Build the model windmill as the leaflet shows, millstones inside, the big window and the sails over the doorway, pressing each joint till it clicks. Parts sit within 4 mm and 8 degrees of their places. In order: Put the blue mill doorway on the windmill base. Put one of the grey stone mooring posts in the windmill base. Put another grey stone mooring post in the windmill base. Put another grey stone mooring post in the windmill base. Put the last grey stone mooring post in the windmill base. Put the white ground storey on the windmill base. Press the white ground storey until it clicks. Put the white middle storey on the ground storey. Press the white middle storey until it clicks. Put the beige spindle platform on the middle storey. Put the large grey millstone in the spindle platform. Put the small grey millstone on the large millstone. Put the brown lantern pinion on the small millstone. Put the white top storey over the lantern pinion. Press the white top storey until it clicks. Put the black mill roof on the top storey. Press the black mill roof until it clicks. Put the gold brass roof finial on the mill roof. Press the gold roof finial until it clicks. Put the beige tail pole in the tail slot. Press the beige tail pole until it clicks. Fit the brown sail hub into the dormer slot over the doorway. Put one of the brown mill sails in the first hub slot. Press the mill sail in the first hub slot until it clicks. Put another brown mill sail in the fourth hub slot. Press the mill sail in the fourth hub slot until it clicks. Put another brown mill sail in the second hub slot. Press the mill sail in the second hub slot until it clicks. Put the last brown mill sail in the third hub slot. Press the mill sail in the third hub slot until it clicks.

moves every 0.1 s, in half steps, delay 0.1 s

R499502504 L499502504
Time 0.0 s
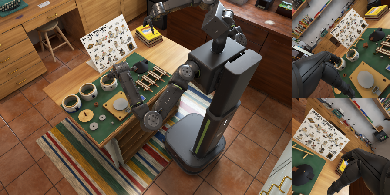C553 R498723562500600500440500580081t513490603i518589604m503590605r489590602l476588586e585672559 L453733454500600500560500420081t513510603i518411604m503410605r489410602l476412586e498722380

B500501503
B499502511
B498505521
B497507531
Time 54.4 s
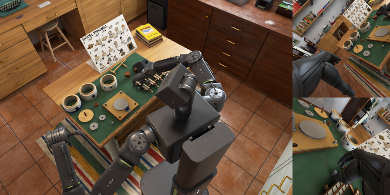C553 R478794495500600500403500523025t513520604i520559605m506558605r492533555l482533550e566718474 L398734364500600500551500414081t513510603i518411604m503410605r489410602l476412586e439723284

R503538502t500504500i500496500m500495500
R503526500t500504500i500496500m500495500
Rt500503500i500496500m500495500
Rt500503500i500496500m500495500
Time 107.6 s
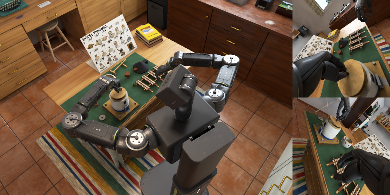C553 R519769489500600500401500516023t512521605i520557606m505558606r492534555l482533549e613719465 L448762460500600501477501403002t513468605i520455605m506452606r492465548l482465544e413712368

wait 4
L500498497
hold
hold
L500500497502500501500
L499500494505500504500
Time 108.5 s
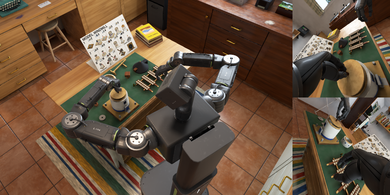C553 R519769489500600500401500516023t512521605i520557606m505558606r492534555l482533549e613719465 L447762460500600501477501403002t512468605i520455605m506452606r492465548l482465544e413712368

L499502494508500506500
L501502493508500506500
L501504496506500505500
L501508496505500504500
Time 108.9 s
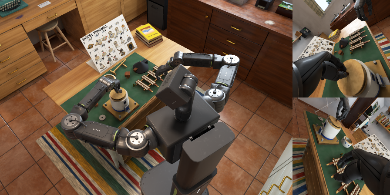C553 R519769489500600500401500516023t512521605i520557606m505558606r492534555l482533549e613719465 L447762460497600504477504403002t512468605i520455605m506452606r492465548l482465544e412713367

L500512497
L500514497
hold
hold
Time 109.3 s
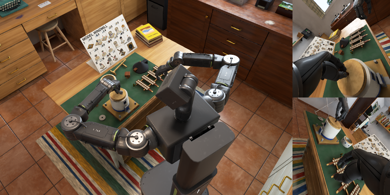C553 R519769489500600500401500516023t512521605i520557606m505558606r492534555l482533549e613719465 L447764460495600506477505403002t512467605i520455605m506452607r492465548l482465544e412714366

Lt500492497m499508496
Lt500491497i499503499
Lr500500499
Lr500499499l500500499
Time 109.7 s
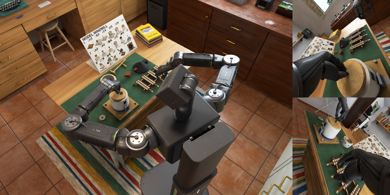C553 R519769489500600500401500516023t512521605i520557606m505558606r492534555l482533549e613719465 L447764460495600507477505403001t513467605i520454605m505452606r492465548l482465544e412714366

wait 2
Lt500495498i500502499m500504498
Lt500501500i500501500m500501500r500501500l500500501
L500500497i500499500m500499500
Lt500502500i500498500m500498500
Lt500502500i500497500m500498500
Lt500503500i500497500m500498500
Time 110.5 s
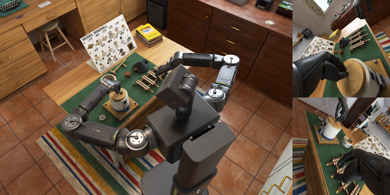C553 R519769489500600500401500516023t512521605i520557606m505558606r492534555l482533549e613719465 L447764459495600506477505403005t513469605i520453605m505449606r492465548l482465544e412714366

Lt500508500i500491500m500493499r500500502l500500501
Li500491500r500501503l501502503
Li500494500m500497499
Lt500501500i499500500m500502500r500502503l500501502
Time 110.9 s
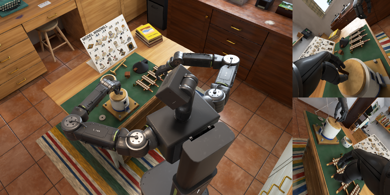C553 R519769489500600500401500516023t512521605i520557606m505558606r492534555l482533549e613719465 L447764459495600506477505403020t513476605i520444605m505443606r492465550l482466546e412714366

L500486497t500504500i500498500m500498500r500502503l500500501
L500470497l500500501
L501458496r500500502l500500501
L501458496l500500501
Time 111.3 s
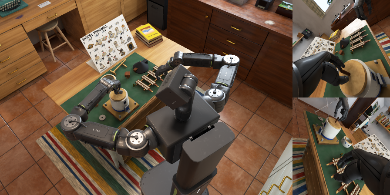C553 R519769489500600500401500516023t512521605i520557606m505558606r492534555l482533549e613719465 L447762459495600506477505403025t512479605i520442605m505442605r492467553l482467547e412713366

L502468497l500500501
Lr500499501l500500501
Ll500500501
Ll500500501
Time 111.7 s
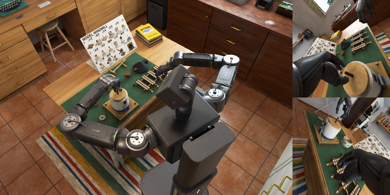C553 R519769489500600500401500516023t512521605i520557606m505558606r492534555l482533549e613719465 L447757459495600506477505403026t512480605i520442605m505441606r492467555l482467549e412711366

L500498497r500500501l500500501
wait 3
Re496500502 L481508485494504498500t500504500i500496500m500497500e498496493
L458518472485508496500t500509500i500491500m500491500e496496479
L427524454481514492500t500514500i500486500m500486500
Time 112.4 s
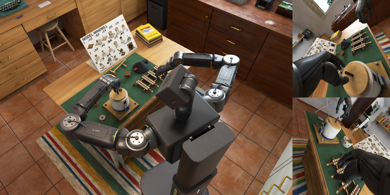C553 R519769489500600500401500516023t512521605i520557606m505558606r492534555l482533549e613719465 L447757459495600506477505403027t512480605i520441605m505441606r492466556l482467550e412711365

L404522444477516490500t500517500i500483500m500483500
L389520437479518491500t500515500i500485500m500486500
L384520433482520491500i500491500
L387526430486520492500
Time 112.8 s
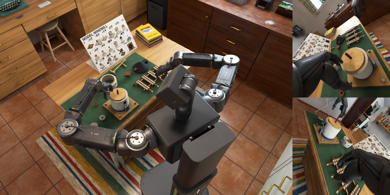C553 R519769489500600500401500516023t512521605i520557606m505558606r492534555l482533549e613719465 L434761451500600495469495405060t512496605i520424606m505424606r492466556l482467550e410712358

L392532427488522493500
L403548423492524494500e498516468
L418564417498526496500
L441582417504526498500
